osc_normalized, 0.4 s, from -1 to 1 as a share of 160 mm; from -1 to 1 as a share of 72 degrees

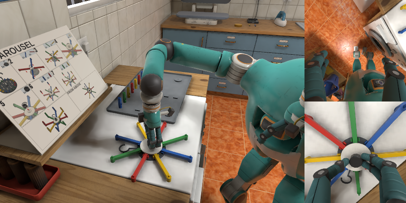R 511 -235 44, 0 -1 -100, 18 98 -1, 28, tips 0 -23 145, 12 22 146, -12 23 146. L 346 136 206, 0 0 -100, 0 -100 0, 126, tips 0 75 145, 12 -74 147, -12 -74 147. Base. Camera 807 272 589, -43 -73 -54, -86 51 -1

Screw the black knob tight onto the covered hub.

[0.006, 0.001, 0.006, 0.001, 0.010, 0.690, 0.47, 0.000, -0.007, 0.000, 0.000, 0.007, 0.000, 0.000, 0.007, 0.001, 0.000, 0.000, 0.000, 0.000, 0.000, 0.000, -1.00, 0.000, 0.000, 0.000, 0.000, 0.000, 0.000, 0.000, 0.000, 0.000, 0.000, 0.000, 0.000]
